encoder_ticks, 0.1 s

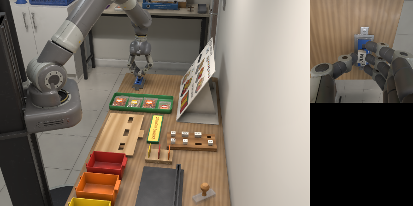R joints -23 40 25 92 -33 61 -120, 503 391 870, -4 2 -100, -91 40 5, 15, tips 0 -20 176, 30 17 178, 0 18 179, -30 17 178. Torso joints 702. Camera 151 -1138 1603, 24 83 -51, 96 -27 0
1791,2508,2328,3094,1669,2747,678,15,0,-20,176,30,17,178,0,18,179,-30,17,178,702

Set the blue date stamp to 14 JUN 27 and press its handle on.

1771,2544,2332,3064,1653,2741,663,0,0,-18,175,30,18,178,0,14,178,-30,18,178,702
